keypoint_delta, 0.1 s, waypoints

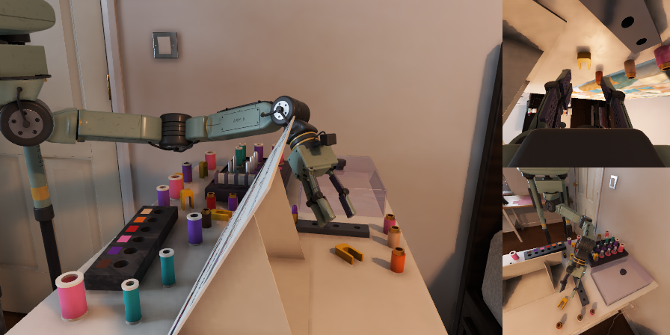R 169 298 700, 33 71 -62, 88 1 48, 50. Base. Camera 377, 0 28 96, 100 1 0

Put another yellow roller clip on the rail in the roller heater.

R505506478502501500502499500 B501500500
